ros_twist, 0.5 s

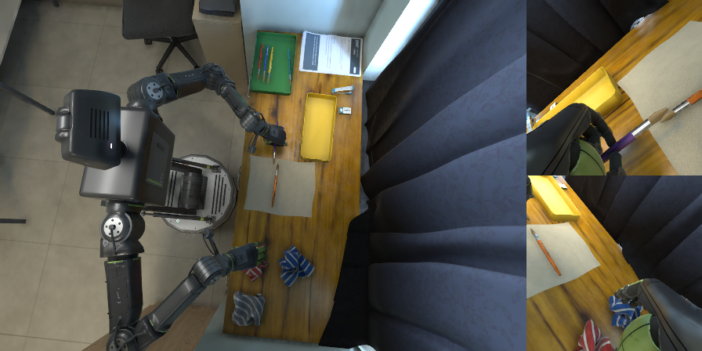R 410 -269 951, -1 0 -100, 94 34 -1, 96, tips 15 -12 123, 21 106 124, 4 106 125, -13 107 122, -28 104 102. L 492 177 802, 0 1 -100, -100 7 0, 1, tips 18 -34 106, 19 -57 107, 6 -44 65, -10 -42 58, -22 -41 52. Base. Camera 467 -190 1922, -2 20 -98, 100 8 0

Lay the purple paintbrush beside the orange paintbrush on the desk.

right_twist: {linear: {x: 0.000, y: -0.001, z: 0.000}, angular: {x: 0.00, y: 0.00, z: 0.00}}
right_gripper: {position: 0.096}
right_thumb: {thumb_x: 0.000, thumb_y: 0.000, thumb_z: 0.000}
right_index: {index_x: 0.000, index_y: 0.000, index_z: 0.000}
right_middle: {middle_x: 0.000, middle_y: 0.000, middle_z: 0.000}
right_ring: {ring_x: 0.000, ring_y: 0.000, ring_z: 0.000}
right_little: {little_x: 0.000, little_y: 0.000, little_z: 0.000}
left_twist: {linear: {x: 0.001, y: -0.175, z: -0.004}, angular: {x: 0.00, y: -0.01, z: -0.04}}
left_gripper: {position: 0.000}
left_thumb: {thumb_x: 0.000, thumb_y: 0.000, thumb_z: 0.000}
left_index: {index_x: 0.000, index_y: 0.000, index_z: 0.000}
left_middle: {middle_x: 0.000, middle_y: 0.000, middle_z: 0.000}
left_ring: {ring_x: 0.000, ring_y: 0.000, ring_z: 0.000}
left_little: {little_x: 0.000, little_y: 0.000, little_z: 0.000}
cmd_vel: {linear: {x: 0.000, y: 0.000}, angular: {z: 0.000}}
